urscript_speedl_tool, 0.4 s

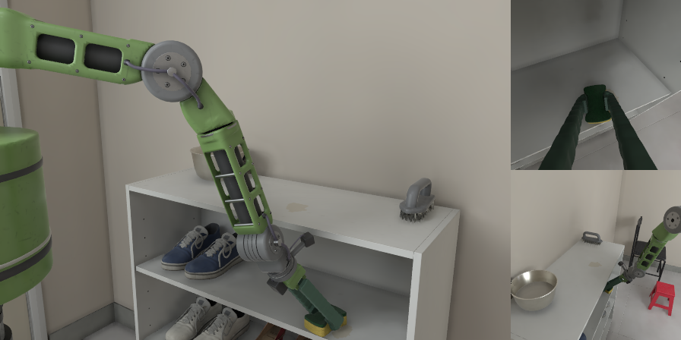R 172 605 1005, 51 76 40, 63 -1 -78, 42. Camera 1224, 0 23 97, 100 0 0

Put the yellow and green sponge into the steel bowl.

speedl(in_tool([-0.001, -0.022, -0.001, 0.00, 0.00, 0.00]), a=5)
rq_move(185)
